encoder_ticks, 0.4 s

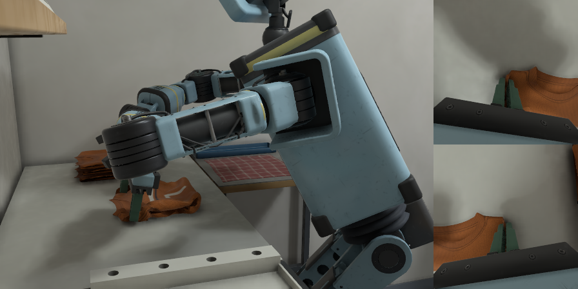R joints 113 12 -100 83 -102 70 -135, 555 10 818, 18 11 -98, 49 -87 -1, 5. L joints 106 48 -94 124 64 -87 107, 440 204 819, 19 9 -98, 47 -88 2, 6. Torso joints 386. Base. Camera -13 1209 1251, 23 -95 -23, -97 -23 -1
3338,2183,915,2995,887,2840,514,5,3254,2590,981,3464,2773,1061,3267,6,386,0,0,2048

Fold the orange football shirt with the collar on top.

3373,2201,933,3037,897,2867,535,0,3289,2603,1015,3501,2812,1021,3274,0,386,0,0,2048
